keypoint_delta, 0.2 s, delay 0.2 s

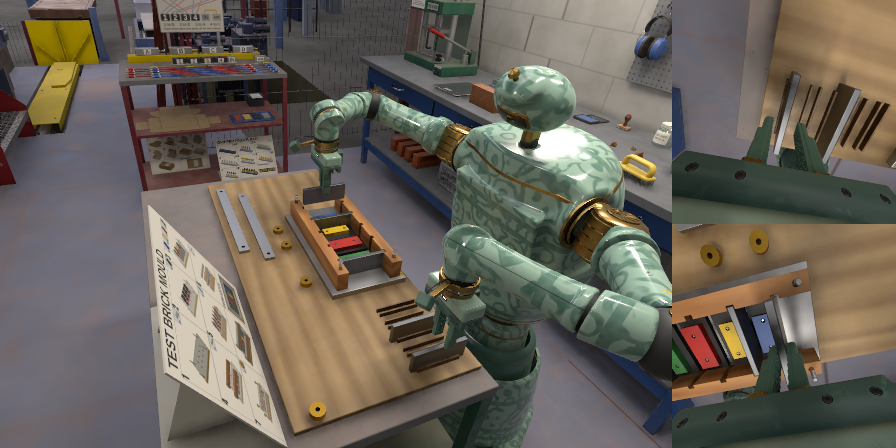R -3 573 1073, 1 100 1, -39 0 92, 10. L 240 613 570, 0 100 0, -39 1 92, 28. Base. Camera 1564, 3 54 84, 100 -5 0

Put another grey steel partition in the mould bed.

R500510501498500505502500496 L501526501501500501500500500 B500500500
